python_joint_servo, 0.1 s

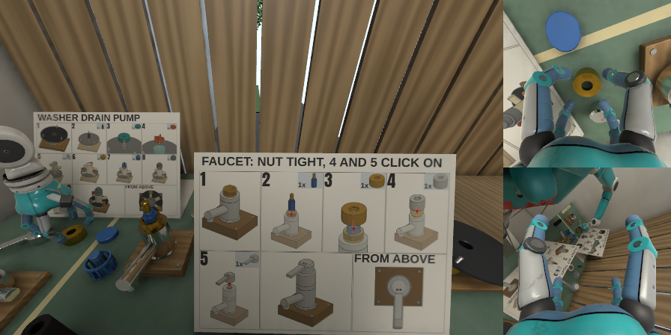R joints 57 45 -9 117 123 -82 58, 321 -104 559, -23 87 -43, 93 33 18, 126, tips 0 -73 123, 72 0 123, 0 72 123, -72 0 123. L joints 28 87 -74 95 -96 43 -118, 293 552 45, 0 -1 -100, -71 -71 1, 62, tips 0 38 123, 38 0 123, 0 -38 123, -37 0 123. Torso joints 579. Base. Camera 161 29 396, 81 28 -52, 33 -94 0
right.servo_j([0.999, 0.785, -0.165, 2.046, 2.147, -1.424, 1.017])
right.gripper.move(0.126)
right.move_thumb(0.000, -0.073, 0.123)
right.move_index(0.072, 0.000, 0.123)
right.move_middle(0.000, 0.072, 0.123)
right.move_ring(-0.072, 0.000, 0.123)
left.servo_j([0.482, 1.512, -1.284, 1.654, -1.673, 0.748, -2.061])
left.gripper.move(0.062)
left.move_thumb(0.000, 0.038, 0.123)
left.move_index(0.038, 0.000, 0.123)
left.move_middle(0.000, -0.038, 0.123)
left.move_ring(-0.037, 0.000, 0.123)
torso.move(0.579)
base.move(0.000, 0.000, 0.000)

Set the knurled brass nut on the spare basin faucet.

left.servo_j([0.487, 1.475, -1.308, 1.610, -1.672, 0.735, -2.063])
left.move_index(0.037, 0.000, 0.123)
left.move_ring(-0.038, 0.000, 0.123)
base.move(0.000, 0.000, 0.001)
